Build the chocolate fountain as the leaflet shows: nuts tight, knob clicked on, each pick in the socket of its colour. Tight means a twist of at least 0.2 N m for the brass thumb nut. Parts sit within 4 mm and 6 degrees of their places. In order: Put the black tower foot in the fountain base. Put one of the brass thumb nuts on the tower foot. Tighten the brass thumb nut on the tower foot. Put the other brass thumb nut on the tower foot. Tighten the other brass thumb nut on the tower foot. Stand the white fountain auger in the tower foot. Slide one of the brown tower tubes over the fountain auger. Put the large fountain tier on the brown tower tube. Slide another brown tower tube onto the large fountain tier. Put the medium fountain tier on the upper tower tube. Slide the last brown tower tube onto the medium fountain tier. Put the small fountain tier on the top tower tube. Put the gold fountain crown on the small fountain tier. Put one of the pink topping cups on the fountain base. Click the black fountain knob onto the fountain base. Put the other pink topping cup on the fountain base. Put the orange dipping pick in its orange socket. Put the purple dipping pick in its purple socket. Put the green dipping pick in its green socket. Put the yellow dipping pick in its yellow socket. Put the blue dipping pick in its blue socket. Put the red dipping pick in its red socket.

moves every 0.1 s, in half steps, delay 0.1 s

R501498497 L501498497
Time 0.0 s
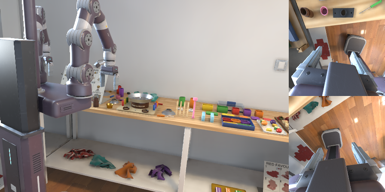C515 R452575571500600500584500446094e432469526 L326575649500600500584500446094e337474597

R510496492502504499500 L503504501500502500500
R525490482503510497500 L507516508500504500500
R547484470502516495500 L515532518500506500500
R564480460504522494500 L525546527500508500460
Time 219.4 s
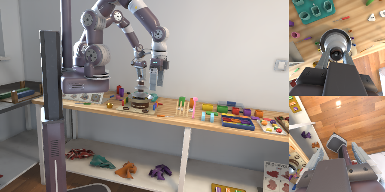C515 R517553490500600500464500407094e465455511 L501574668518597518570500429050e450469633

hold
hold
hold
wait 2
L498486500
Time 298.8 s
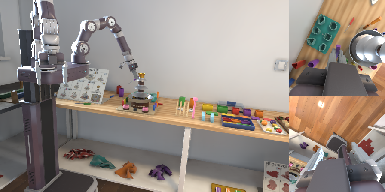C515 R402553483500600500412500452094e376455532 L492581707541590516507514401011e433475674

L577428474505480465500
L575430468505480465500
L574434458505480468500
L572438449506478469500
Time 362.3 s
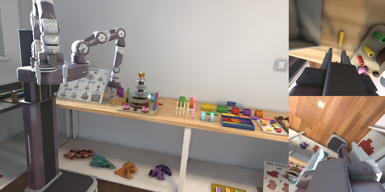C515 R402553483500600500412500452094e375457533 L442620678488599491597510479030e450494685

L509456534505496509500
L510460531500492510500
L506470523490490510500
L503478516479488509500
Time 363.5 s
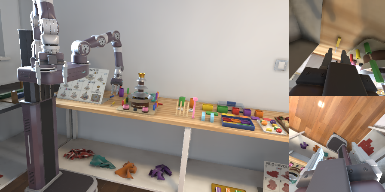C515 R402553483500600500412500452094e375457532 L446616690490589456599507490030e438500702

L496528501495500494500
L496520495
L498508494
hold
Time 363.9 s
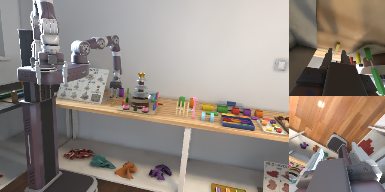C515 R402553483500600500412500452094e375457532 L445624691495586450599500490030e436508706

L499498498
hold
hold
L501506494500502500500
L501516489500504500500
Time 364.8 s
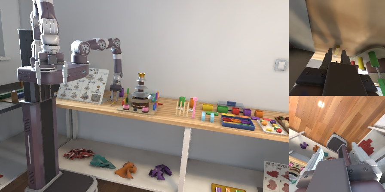C515 R402553483500600500412500452094e375457533 L446630688493586450599501487030e439513705

L498510491
L499504496
L499500498
L500498500502500499478
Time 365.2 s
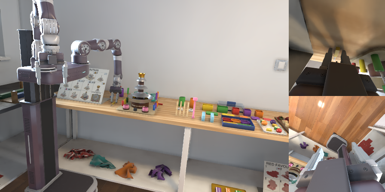C515 R402553483500600500412500452094e375457533 L446633686493587450599501487030e440515704

hold
hold
hold
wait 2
L498488504
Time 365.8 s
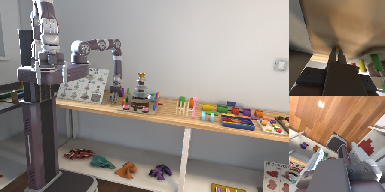C515 R402553483500600500412500452094e375457533 L446632686493587451599500487011e440515704

L499478511
L501468514
L504460512
L511450504
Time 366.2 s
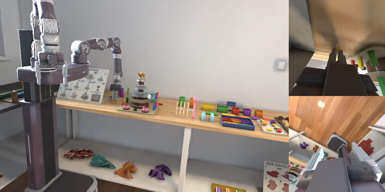C515 R402553483500600500412500452094e375457533 L446628689493587451599500487011e439512705

L515440493
L522428480
L524422473504502499500
L521440481516502497500
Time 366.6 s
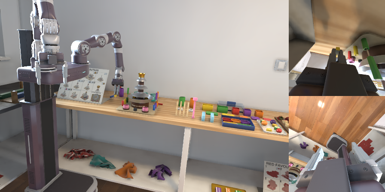C515 R402553483500600500412500452094e375457533 L450615687493587452599500486011e439501701

L514464492529502495500
L509478498535502492500
L507480499538502493500
L507482499538502493500
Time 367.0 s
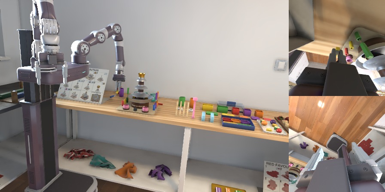C515 R402553483500600500412500452094e375457533 L453608685496595468599499485011e441487692

L510480500539504491500
L508480501539504491500
L509480498538502493500
L507480499538502493500
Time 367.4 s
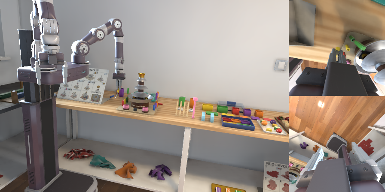C515 R402553483500600500412500452094e375457533 L455604685502600496598498483011e443478681

L508478501538504493500
L508478501539504491500
L507478499539502491500e515498439
Re502498499 L507476499539502491500
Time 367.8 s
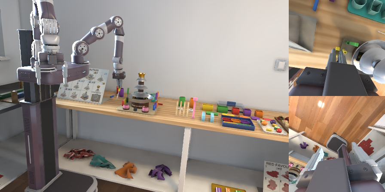C515 R402553483500600500412500452094e375457533 L457599685508596527598497480011e447475670

L507476499538502493500
L510476500539502491500
L509478498541502493500
L509474498541502493500
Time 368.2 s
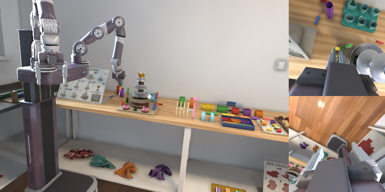C515 R402553483500600500412500452094e375456532 L459594685514584552597497478011e452476657

L509474498538504493500
L507476497538504493500
L509472495539502491500
L512466490537502491500
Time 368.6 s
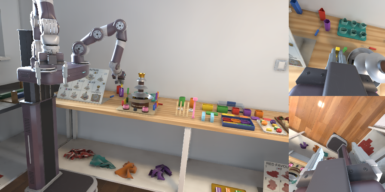C515 R402553483500600500412500452094e375456532 L461589684520565573597499475011e458482644

L519460482531502493500
L524462473519502498500
L525474467507500499500
L521498472
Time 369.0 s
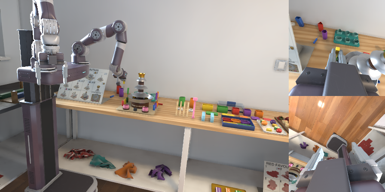C515 R402553483500600500412500452094e375456532 L465582681523551583596500473011e459485631

L515524480
L510542490
L503546497
L500534500
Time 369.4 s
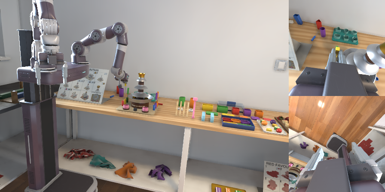C515 R402553483500600500412500452094e375456532 L468585676522550584597500474011e460488626

L497520500
Le486510501
Le484504503
Le484500503
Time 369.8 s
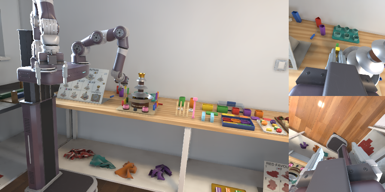C515 R402553483500600500412500452094e375456532 L468591676523550584597500474011e462494626

Le484502503
hold
L498500501
L498500501502500499500
L499504506
L501510507
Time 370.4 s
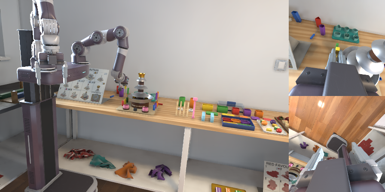C515 R402553483500600500412500452094e375456532 L469591676523550583596500474011e462494626

L499518506
L497524503
L498528501
L498530501
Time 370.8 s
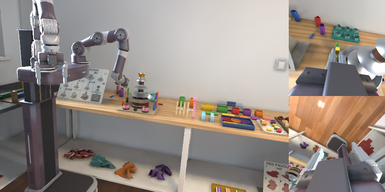C515 R402553483500600500412500452094e375456532 L469594676523550584597500474011e464498626

L498536501
L498540501
L498536501
L497526500
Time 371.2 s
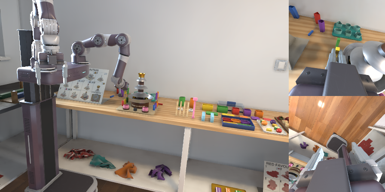C515 R402553483500600500412500452094e375456532 L469602677523549584597500474011e466506626

L497512500
hold
L498502501
hold
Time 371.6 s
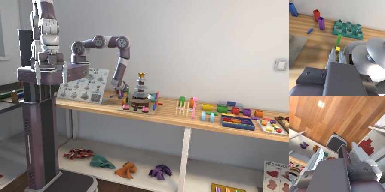C515 R402553483500600500412500452094e375456532 L469605676523549584597500474011e466510625

L498500501
L498488501
L500474503
L500466503
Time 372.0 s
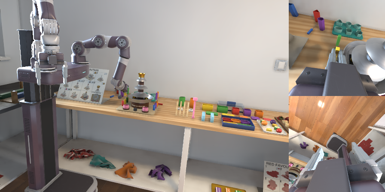C515 R402554483500600500412500452094e375456532 L469604676523549584596500474011e466509625

L497466503
L497466500
L498466501
L498464501
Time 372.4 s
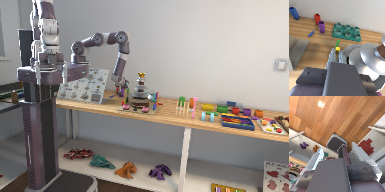C515 R402553483500600500412500452094e375456532 L469597676523550584596500474011e465502626

L498468501
L498480501
hold
hold
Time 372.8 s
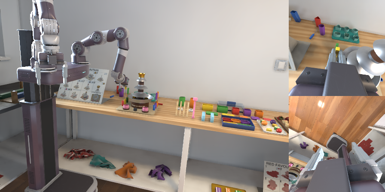C515 R402553483500600500412500452094e375456532 L469592677523550584596500474011e463495627

hold
hold
hold
L497498503
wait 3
L497502503492500499500
L497510503476500499500
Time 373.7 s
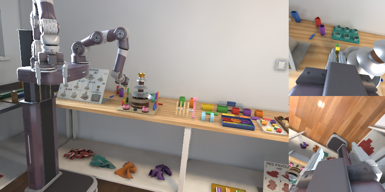C515 R402553483500600500412500452094e375456532 L469592677523550584596500474011e463495627

L497512503474500500500
L497512503484500500500
L497512503
L497510500
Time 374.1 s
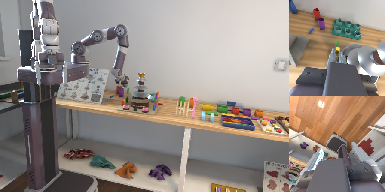C515 R402553483500600500412500452094e375456532 L469594677523561576596496474011e462491632

L499510498
L500510500
L498510501
L498510501
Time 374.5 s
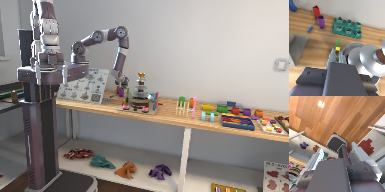C515 R402553483500600500412500452094e375456532 L469597677523561576597496474011e463494632

L497512500
L497512500
L498510501
L498510501
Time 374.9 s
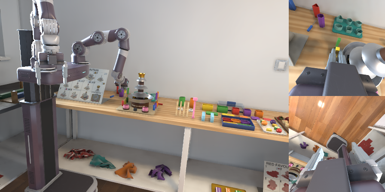C515 R402553483500600500412500452094e375456532 L469600677523561576596496474011e464497632

L497510503
L497512503
L497512503
L498510501
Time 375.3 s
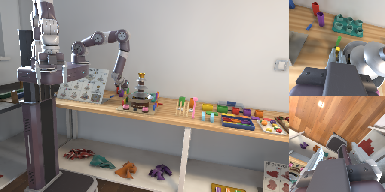C515 R402553483500600500412500452094e375456532 L469602677523561576596496474011e465499632

L498510501
L498512501
L497512503
L498510501
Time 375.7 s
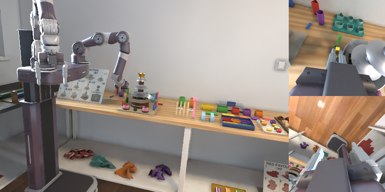C515 R402553483500600500412500452094e375456532 L469604677523561576596496474011e465502632

L498510501
L498510501
L498498501
hold
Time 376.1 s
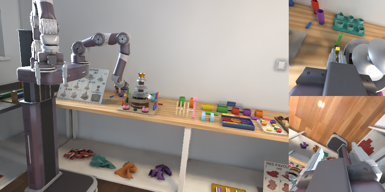C515 R402553483500600500412500452094e375456532 L469606677523560576596495474011e466504631

hold
hold
hold
hold
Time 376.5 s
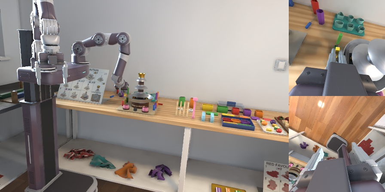C515 R402553483500600500412500452094e375456532 L469606677523561576596496474011e466503632

L498482501
L498466501
L498456501
L497456503
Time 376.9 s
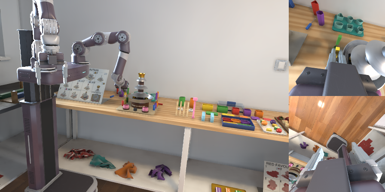C515 R402553483500600500412500452094e375456532 L469603677523561576596496474011e465499632

L498462501506500501500
L500468500514500499500
L499476498527500499500
L499484498533500499500
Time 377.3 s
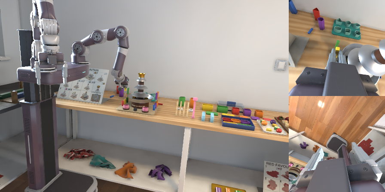C515 R402553483500600500412500452094e375456532 L469595677523558578596497473011e462493630

L499492498524500498500
hold
hold
hold
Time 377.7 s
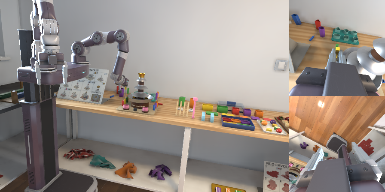C515 R402554483500600500412500452094e375456532 L469593676524544587596500473011e463499624

hold
L497508500
L499516498
L500520500
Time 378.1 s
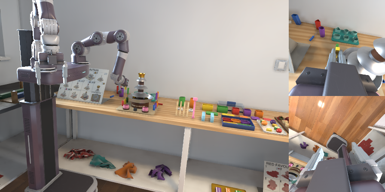C515 R402553483500600500412500452094e375456532 L469593676524544587596500473011e463500624

L498520501
L497524503
L497528500
L500530500
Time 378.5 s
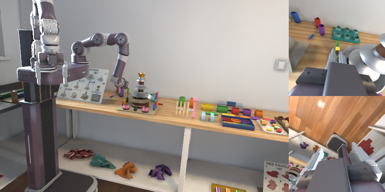C515 R402553483500600500412500452094e375456532 L469598676524544587596500473011e465505624

L498532501
L497528503
L497520500
L497510500
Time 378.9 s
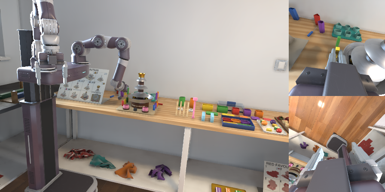C515 R402553483500600500412500452094e375456532 L469605676524544587596500474011e466512623

hold
hold
hold
L498502501498500501513
